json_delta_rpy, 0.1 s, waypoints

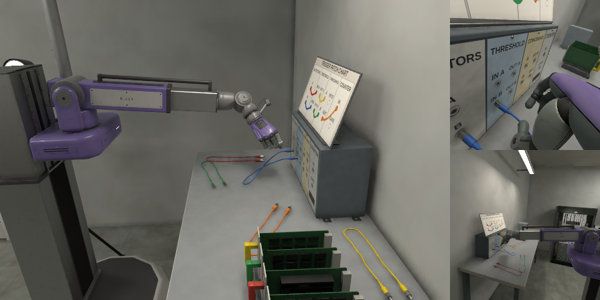R 809 -35 121, 44 4 -89, 26 -96 8, 6, tips 16 29 104, 18 66 105, 7 34 79, -8 29 73, -18 31 65. Base. Camera 629 -1193 589, -2 93 -37, 100 0 -5

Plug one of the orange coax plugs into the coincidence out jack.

{"arm": {"position": {"x": -25.4, "y": -79.4, "z": -10.5}, "rotation": {"roll": -4.7, "pitch": 5.1, "yaw": 13.2}, "grip": 0.07, "thumb": {"thumb_x": 1.1, "thumb_y": 0.5, "thumb_z": 0.1}, "index": {"index_x": 0.0, "index_y": -0.9, "index_z": -0.3}, "middle": {"middle_x": 0.0, "middle_y": 1.5, "middle_z": 5.1}, "ring": {"ring_x": 0.0, "ring_y": 1.0, "ring_z": 3.0}, "little": {"little_x": 0.0, "little_y": 1.0, "little_z": 4.0}}, "base": {"forward": 0.2, "left": 0.0, "turn_left": 0.0}}
